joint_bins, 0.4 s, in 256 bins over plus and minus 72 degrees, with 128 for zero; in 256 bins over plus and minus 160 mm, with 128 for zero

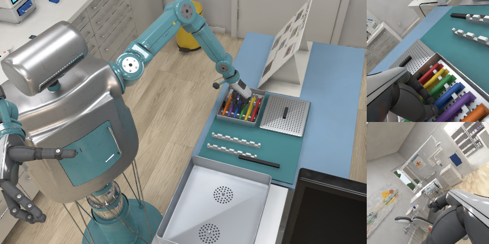R joints 125 38 -66 109 -131 95 -27, 509 -152 706, 83 55 -10, 54 -84 -11, 96, tips 15 -12 123, 21 106 124, 4 106 125. L joints 57 112 -113 93 120 -5 -12, 155 659 37, -15 -8 -99, -85 -50 17, 0, tips 15 -37 124, 16 -54 126, 6 -44 68. Torso joints 382. Base. Camera 947 -158 1233, -55 36 -75, 63 77 -9

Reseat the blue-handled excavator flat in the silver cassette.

128 128 128 128 128 128 128 255 128 128 128 128 128 128 128 128 128 162 141 103 134 121 141 117 1 128 134 129 127 123 129 128 128 128 128 128 128 128
